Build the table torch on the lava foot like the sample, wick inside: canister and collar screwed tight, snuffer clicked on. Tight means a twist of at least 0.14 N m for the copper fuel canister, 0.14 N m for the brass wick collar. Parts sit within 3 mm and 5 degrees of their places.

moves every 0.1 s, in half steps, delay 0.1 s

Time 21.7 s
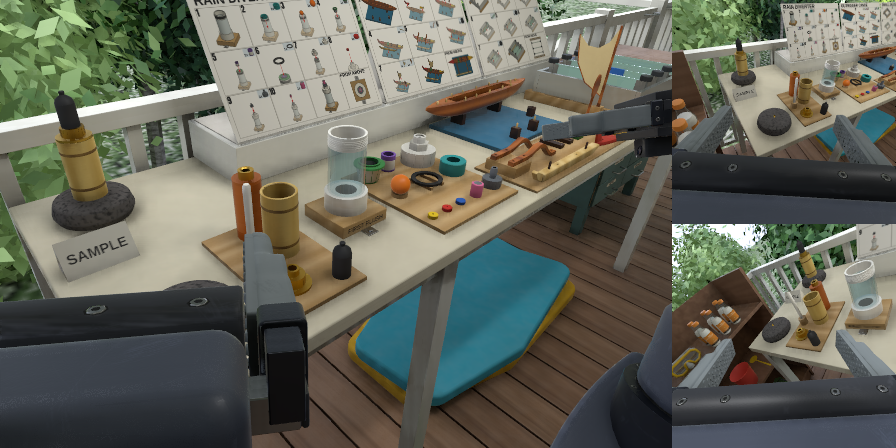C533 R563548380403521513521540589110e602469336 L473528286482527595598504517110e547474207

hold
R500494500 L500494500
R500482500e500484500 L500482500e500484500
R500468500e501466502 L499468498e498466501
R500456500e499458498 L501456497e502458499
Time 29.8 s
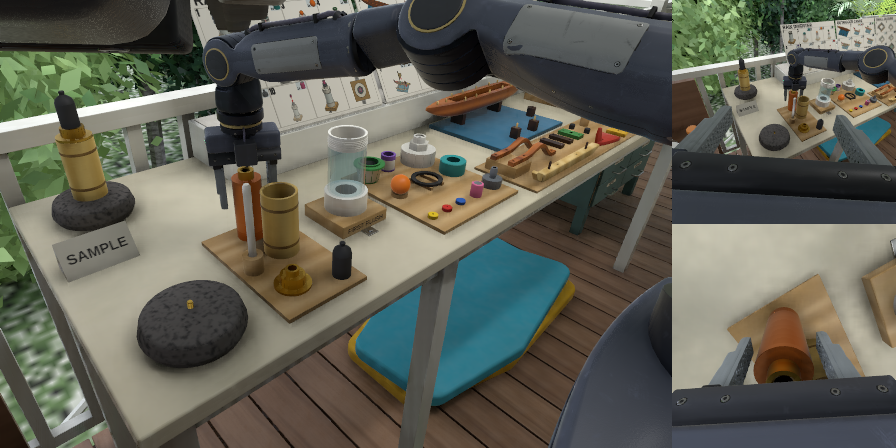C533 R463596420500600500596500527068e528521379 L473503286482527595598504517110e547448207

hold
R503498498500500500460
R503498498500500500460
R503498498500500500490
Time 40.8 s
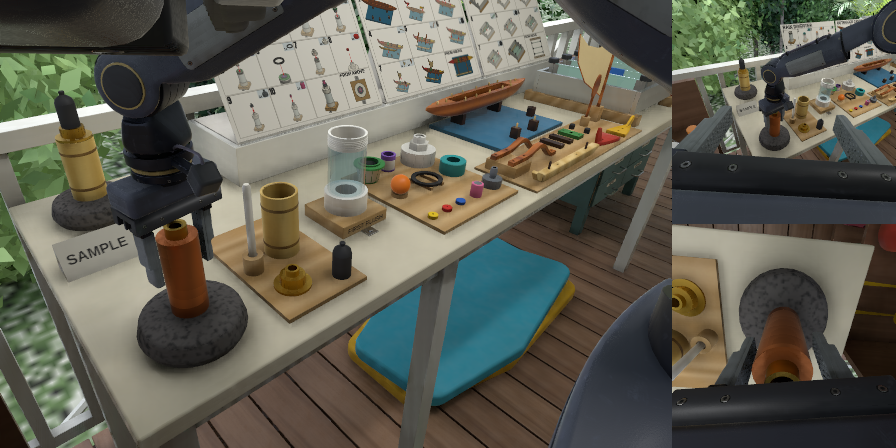C533 R451588364500600500443500418060e518490350 L473503286482527595598504517110e547449207

R502498499500462500500
R502498499500466500500
R503498501500466500500
R503498501500460500500
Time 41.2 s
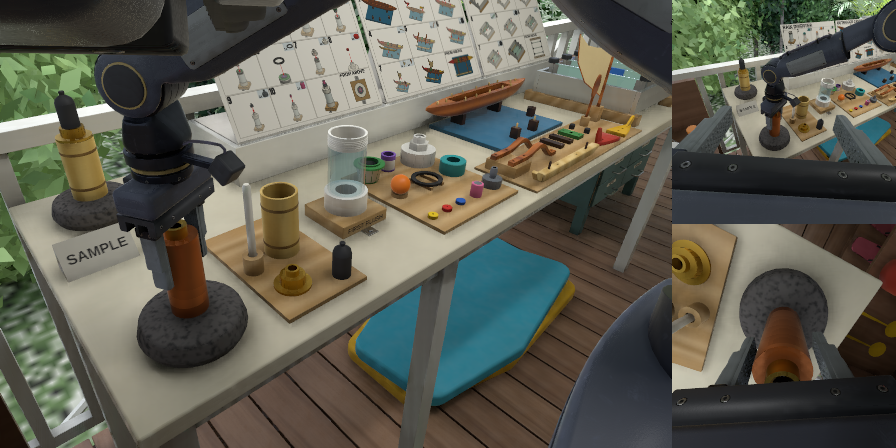C533 R451588363500600500469500405060e519490352 L473503286482527595598504517110e548449207

R502498499500436500500
R502498499500410500500
R503498501500398500500
R503498501500392500500
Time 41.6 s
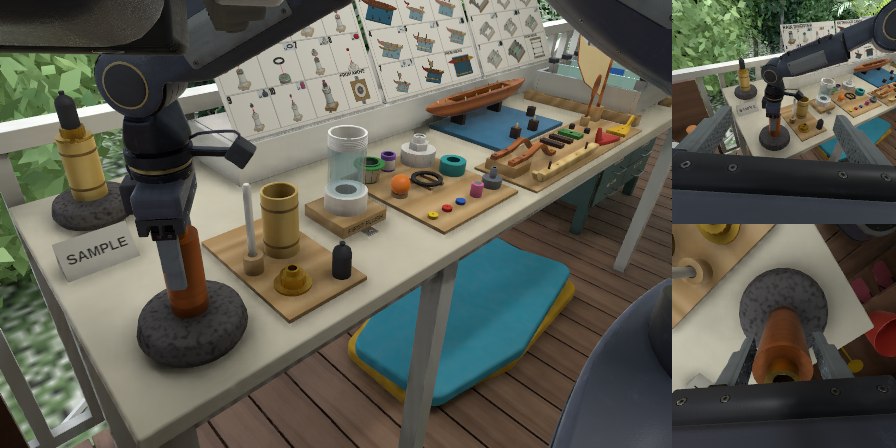C533 R451588363500600500522500402060e520491355 L473503286482527595598504517110e548449207

R503500501500392500500
R502500499500394500500
R503498501500394500500
R503498501500394500500
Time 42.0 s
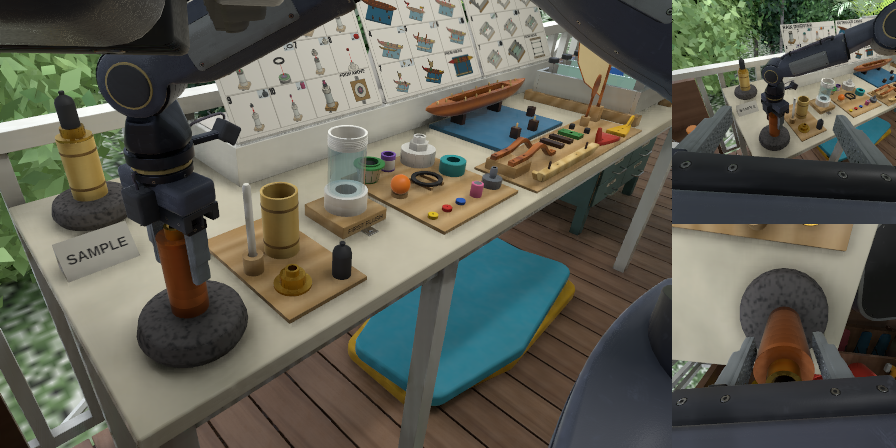C533 R451588363500600500585500448060e521493360 L473503286482527595598504517110e548449207

R503500501500394500500
R502500499500394500500
R502498499500394500500
R502498499500392500500
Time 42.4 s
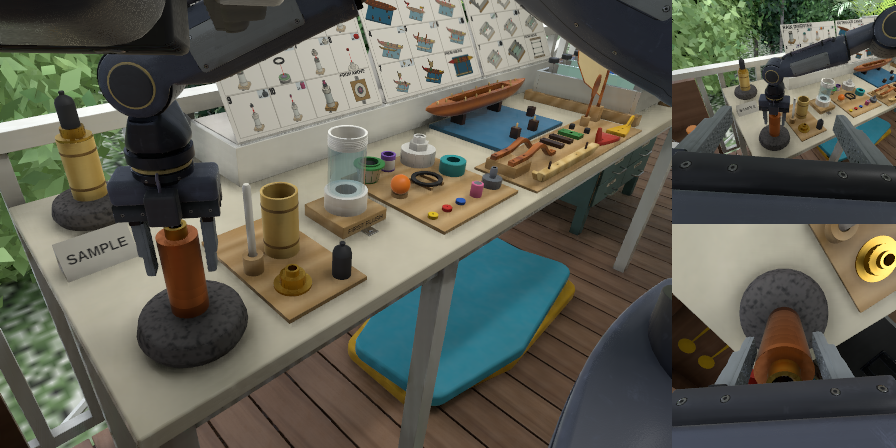C533 R452588364500600500597500524060e522496364 L473503286482527595598504517110e548449207

R503498501500394500500
R503500501500394500500
R503500501500396500500
R503498501500400500500e507518519
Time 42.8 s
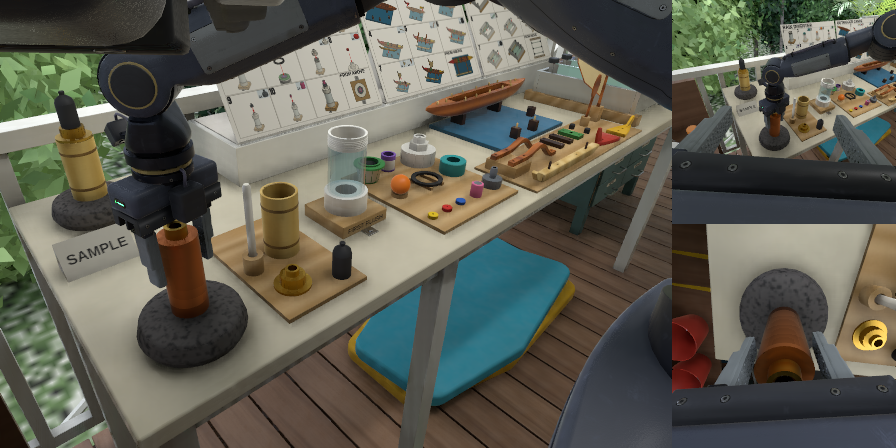C533 R452588363501600500551500586060e523498367 L473503286482527595598504517110e548449207

R502498499498436501500
R502500499498478501500
R502498499
R502498499500500500460
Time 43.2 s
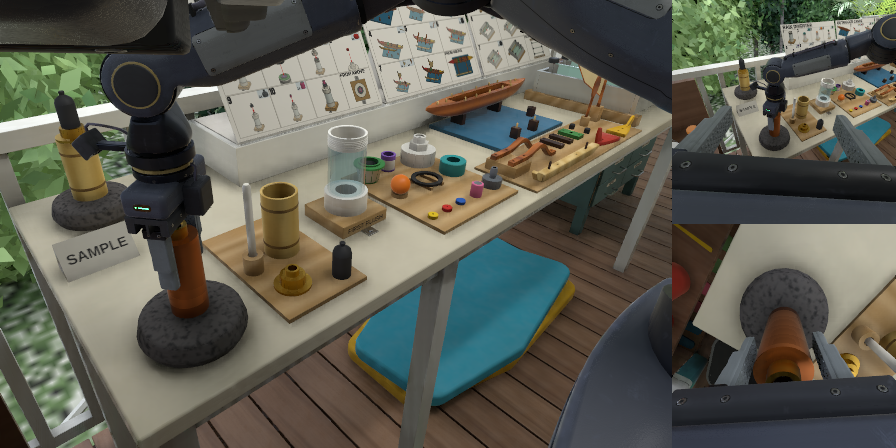C533 R452588363500600500515500599060e524501370 L473503286482527595598504517110e547449207

R503498501500500500460
R502498499500500500460
R502498499501502502460
R502498499501502502460
R502498499500500500490
